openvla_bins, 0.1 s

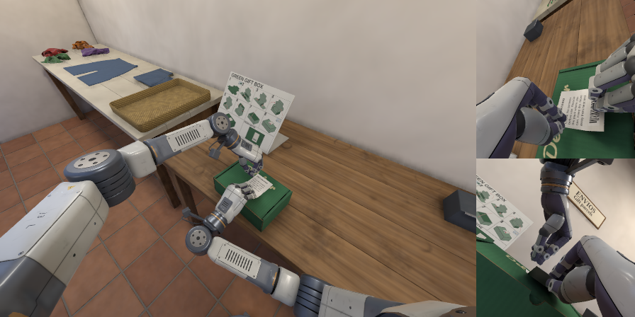R 27 110 639, 59 -8 80, 27 -92 -30, 0, tips 15 40 124, 17 50 125, 4 50 124, -12 47 121, -27 49 109. L 51 53 677, 11 71 69, -98 -6 21, 0, tips 14 -40 124, 22 -49 125, 4 -49 125, -13 -50 122, -27 -53 109. Base. Head -7 45. Camera 639, 0 -71 -70

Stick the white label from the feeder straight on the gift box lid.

128 128 128 128 128 128 0 128 128 128 128 128 128 128 128 128 128 128 128 128 128 128 135 131 128 127 131 128 1 128 128 128 128 128 128 128 128 128 128 128 128 128 128 128 128 128 128 128 128
